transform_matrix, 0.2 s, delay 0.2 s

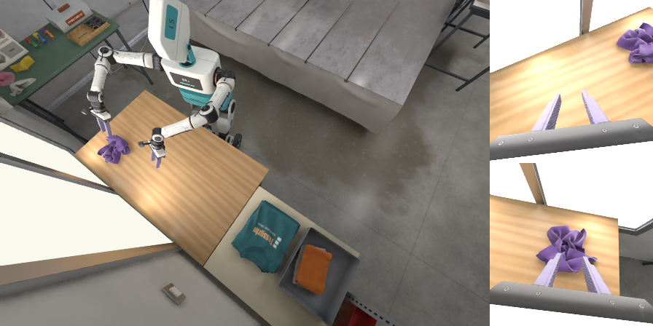R 563 -478 151, 48 -12 -87, -24 -97 0, 52. L 653 -58 136, 44 -30 -85, -56 -83 0, 52. Base. Camera 848 656 1241, -32 -14 -94, -33 94 -3
right matrix: 0.842 -0.241 0.483 0.563 -0.210 -0.971 -0.118 -0.478 0.497 -0.002 -0.868 0.151; gripper: 0.052
left matrix: 0.703 -0.559 0.440 0.653 -0.473 -0.829 -0.297 -0.058 0.531 0.001 -0.847 0.136; gripper: 0.052
base: 0.000 0.000 0.000

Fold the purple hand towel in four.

right matrix: 0.833 -0.276 0.480 0.548 -0.241 -0.961 -0.135 -0.496 0.499 -0.004 -0.867 0.151
left matrix: 0.697 -0.570 0.436 0.652 -0.483 -0.822 -0.303 -0.069 0.531 0.001 -0.847 0.136
base: 0.000 0.000 0.015
